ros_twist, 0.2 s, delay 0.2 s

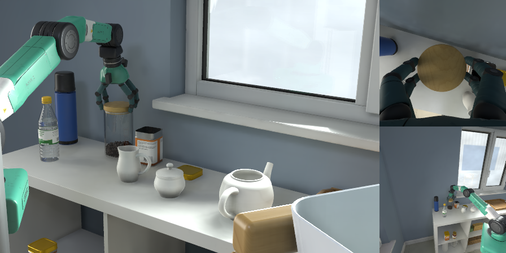R 688 -347 178, 22 -12 -97, -47 -88 0, 89, tips 19 -55 148, 18 50 147, -18 50 147, -18 -55 147. Camera -1106 -275 607, 95 -17 -27, -17 -99 2

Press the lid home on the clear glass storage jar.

twist: {linear: {x: 0.000, y: 0.000, z: 0.000}, angular: {x: 0.00, y: 0.00, z: 0.00}}
gripper: {position: 0.104}
thumb: {thumb_x: 0.000, thumb_y: -0.009, thumb_z: -0.003}
index: {index_x: 0.000, index_y: 0.027, index_z: 0.000}
middle: {middle_x: 0.000, middle_y: 0.027, middle_z: 0.000}
ring: {ring_x: 0.000, ring_y: -0.012, ring_z: 0.000}
